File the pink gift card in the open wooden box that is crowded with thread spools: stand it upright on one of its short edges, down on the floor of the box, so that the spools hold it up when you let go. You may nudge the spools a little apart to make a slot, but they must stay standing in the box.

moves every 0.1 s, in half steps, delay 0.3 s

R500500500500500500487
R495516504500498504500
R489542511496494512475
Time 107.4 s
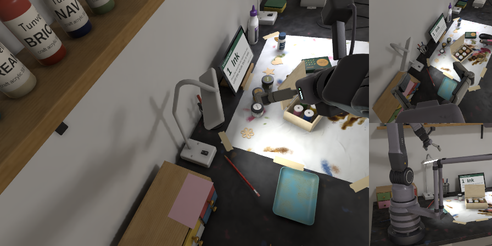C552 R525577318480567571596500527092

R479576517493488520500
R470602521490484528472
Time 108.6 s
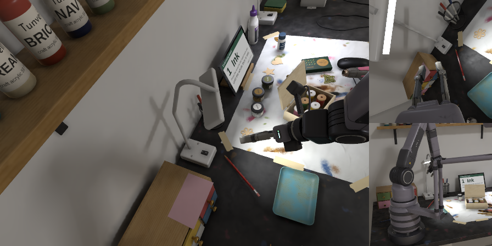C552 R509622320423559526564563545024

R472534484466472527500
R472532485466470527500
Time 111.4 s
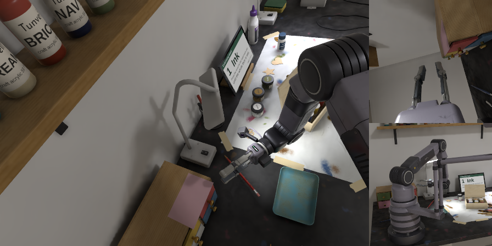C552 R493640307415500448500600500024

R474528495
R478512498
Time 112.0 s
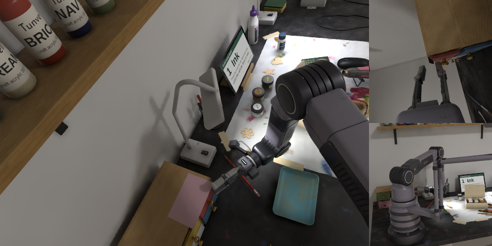C552 R486650305415500448500600500024

R500500500501498502476
R500500500500500500500
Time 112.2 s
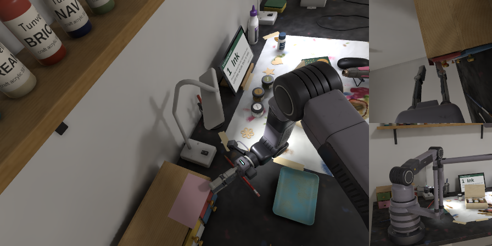C552 R485650305415500448500600500024

hold
hold
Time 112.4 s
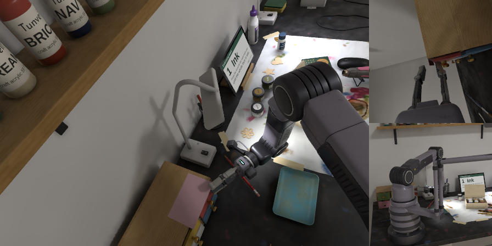C552 R485650305415500447499600500024

hold
hold
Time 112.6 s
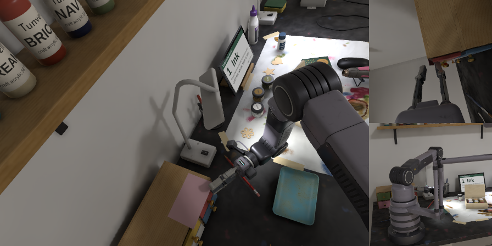C552 R485650305415500447500600500014

hold
hold
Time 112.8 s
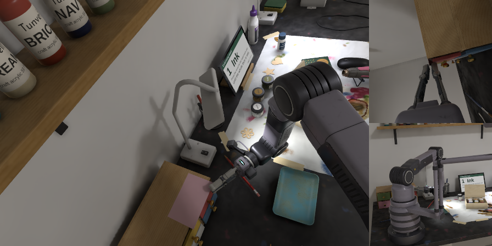C552 R485650305415500447500600500000

hold
hold
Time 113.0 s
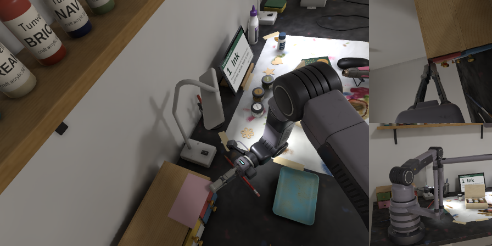C552 R485650305415500447500600500000

R514476498501504497500
R530452499501510493500
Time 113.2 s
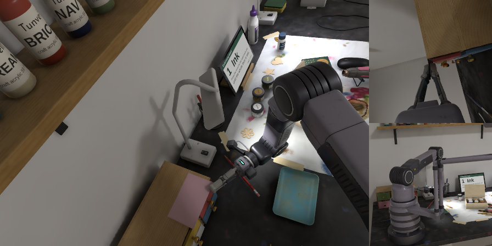C552 R485650305415500447500600500000

R543438510505522485500
R550438522505536476500
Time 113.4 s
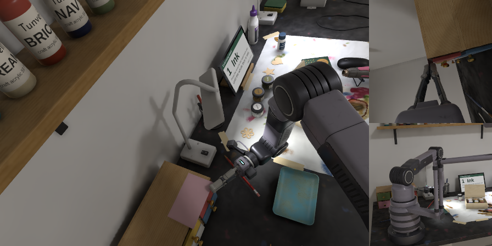C552 R486648305415500448500600500000

R553442530507542471500
R555448527509542468500
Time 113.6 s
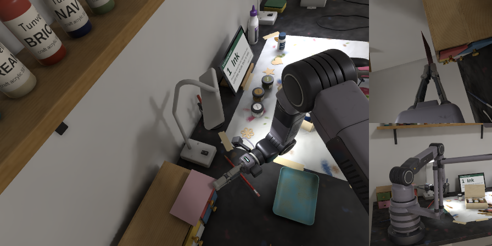C552 R491642306411505454505600502000

R549458525510542466500
R547464524510542466500
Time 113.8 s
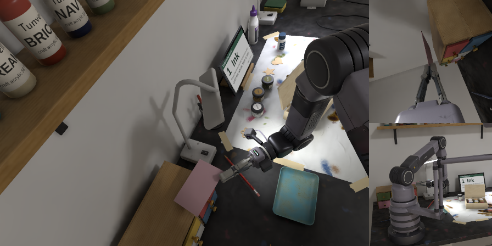C552 R496636309406516469516599502000

R543474526510542466500
R542482528508542466500
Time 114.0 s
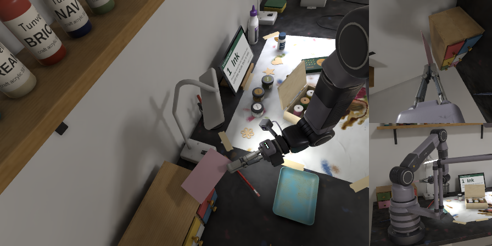C552 R501631311405528484528596502000

R543488532508542466500
R545492536508542466500
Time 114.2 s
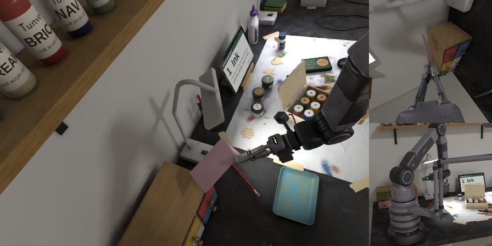C552 R505629313407537496537593501000

R547496541505542465500
R549502545504542464500
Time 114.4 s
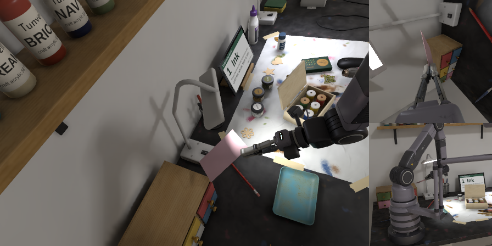C552 R510627317414550514550587496000

R552504548502540462500
R556504551500538459500
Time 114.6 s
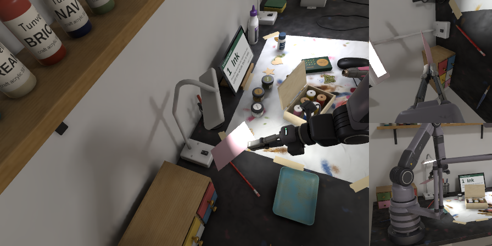C552 R515626321424559528559580490000

R558504552498536458500
R561502553497532456500
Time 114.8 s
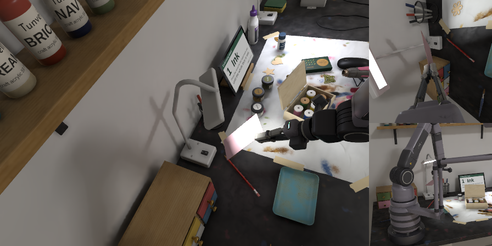C552 R521627326438568538567572481000

R566500555494528453500
R568496559493526451500
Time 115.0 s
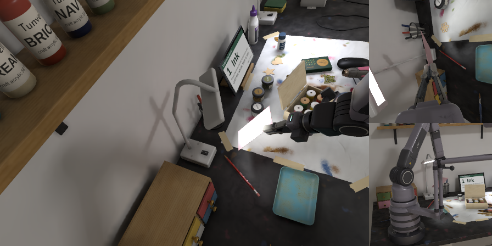C552 R527627332454577545574561471000

R571496568493526451500
R573500576493526451500
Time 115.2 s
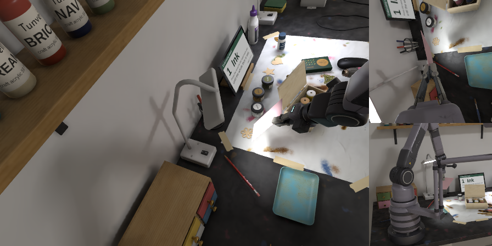C552 R534627337472584547579548462000

R571510588492528454500
R566520596491530456500
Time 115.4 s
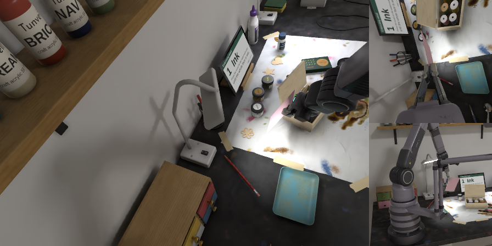C552 R541627344492588547582532453000

R555528590489528463500
R542530576490524472500
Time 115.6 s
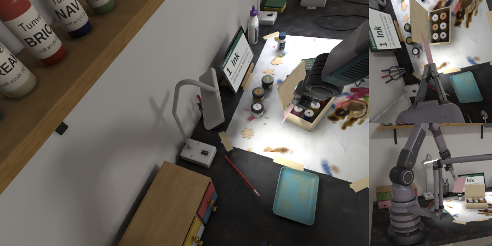C552 R547627350506589545582521446000

R531526554492518480500
R521518535495512487500
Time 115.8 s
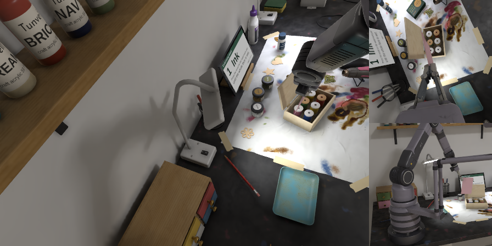C552 R555630361527589538576504435000

R509510518
hold
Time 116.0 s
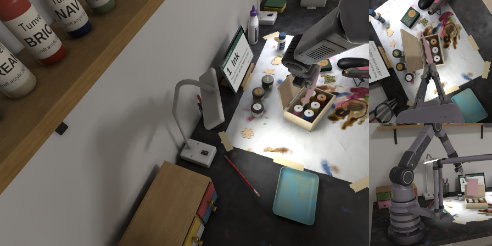C552 R559633367537587532571496430000

R501502502499500498500
R500500500
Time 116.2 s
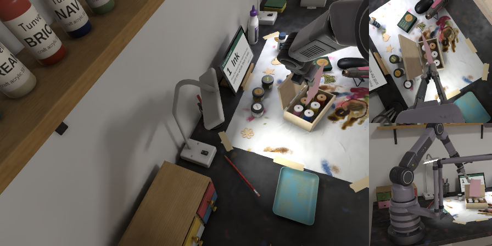C552 R560634369539587531569494428000

hold
hold
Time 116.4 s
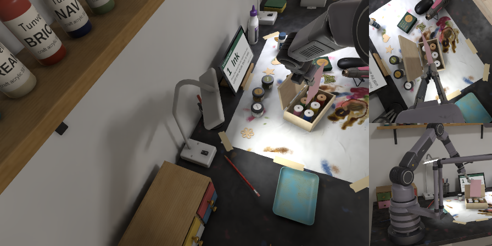C552 R560634369540587530569494428000

R500508504502498499500
R500518511
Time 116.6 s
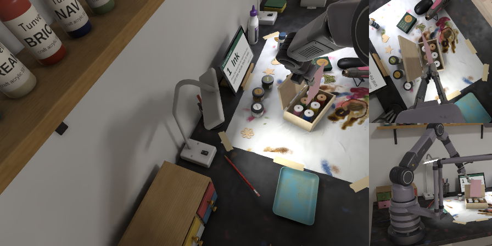C552 R560634369540586530569493428000

R501528508
R500536504
R501540502
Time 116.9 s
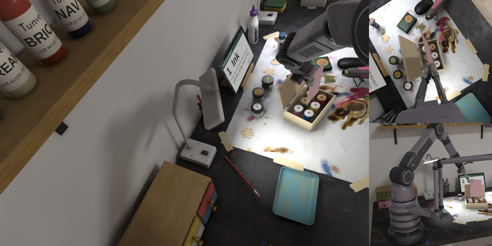C552 R560635370540586531569493428000

R501542502
R500540500
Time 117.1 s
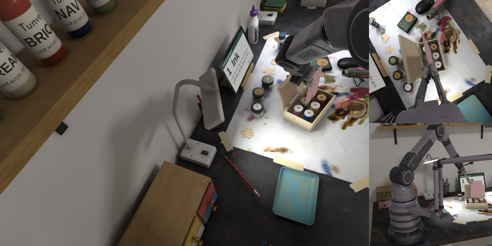C552 R560639371540586531570493429000

R500536500
R500526500
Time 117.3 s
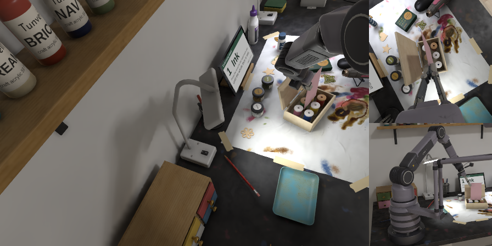C552 R560642371540586531570493429000

R500522500
R500516500
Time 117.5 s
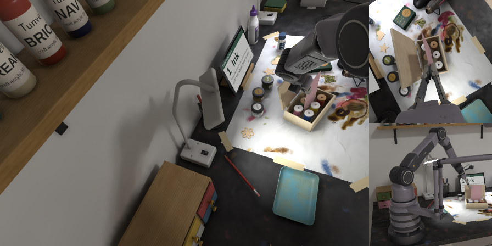C552 R560647371540586531570493429000

R500512500
R500506500
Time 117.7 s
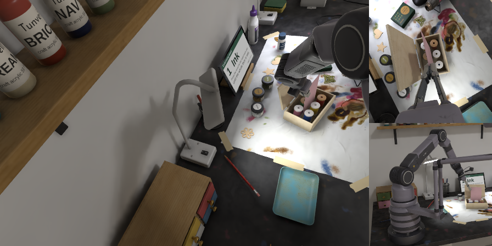C552 R560650371540586531570493429000

hold
hold
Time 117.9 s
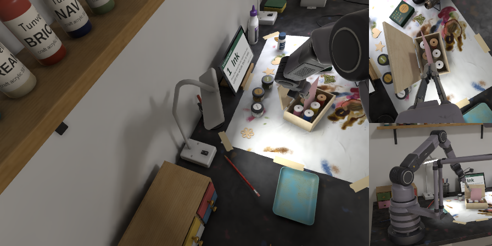C552 R560651371540586531570493429000

R500502500499500498514
hold
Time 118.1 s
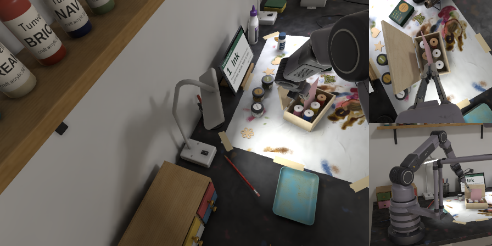C552 R560652371540586531570493429000

R500500500500500500500
hold
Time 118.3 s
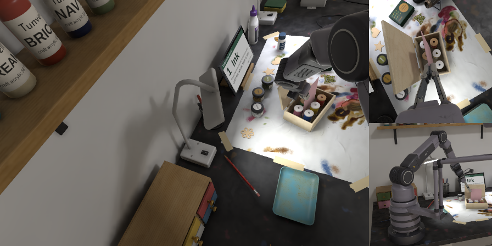C552 R560652371541586531570493429001

hold
hold
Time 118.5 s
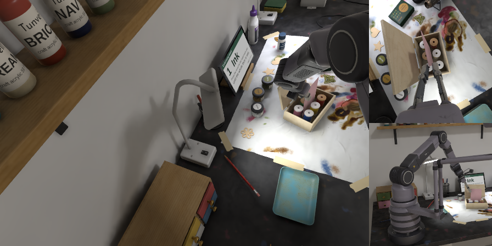C552 R560652371541586531570493429018

R497496497500500500512
R493486494
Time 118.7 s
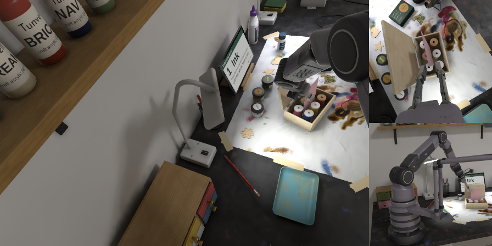C552 R560652371541586531570493429020

R485466489500500500523
R478444483
R474430478500500500519
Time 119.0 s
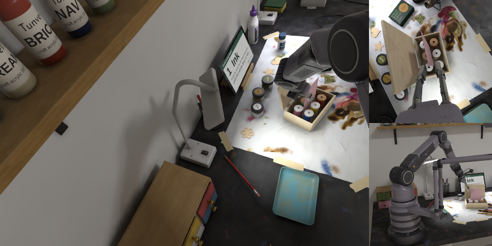C552 R560651371541586531570493429024

R472426479
R478436483500500500508
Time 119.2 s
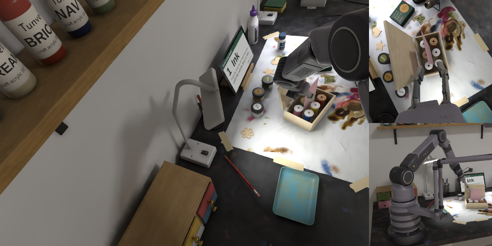C552 R558647370541586531570493429039

R485450489
R491470493
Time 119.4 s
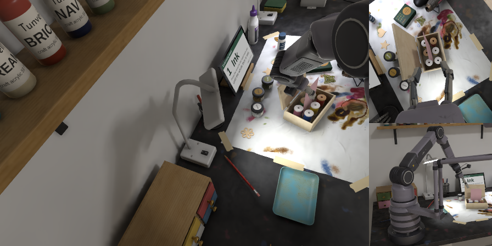C552 R555640367541586531570493429053

hold
hold
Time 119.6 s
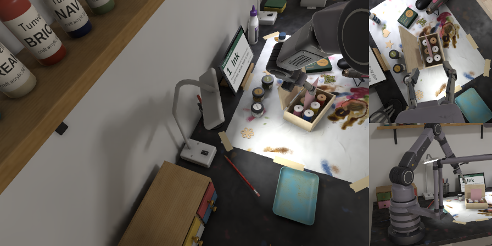C552 R553633366541586532570493429057

hold
hold
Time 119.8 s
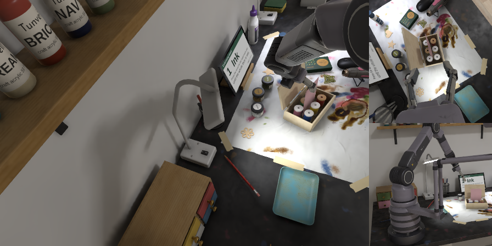C552 R552630365541586532570493429057

hold
hold
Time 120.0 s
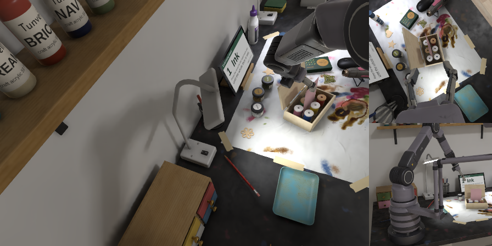C552 R552630365541586532570493429057

hold
hold
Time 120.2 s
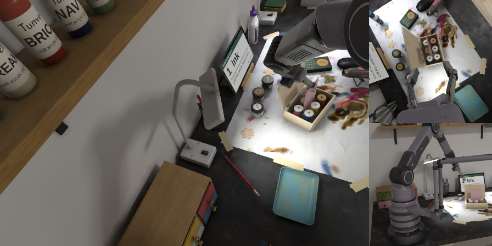C552 R552630365541586532570493429057

hold
hold
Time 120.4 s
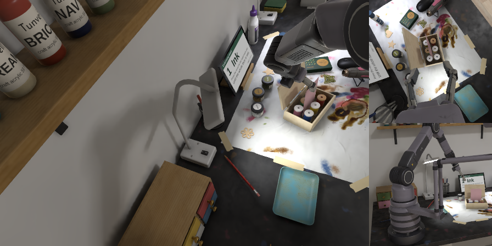C552 R552630365541586532570493429057

hold
hold
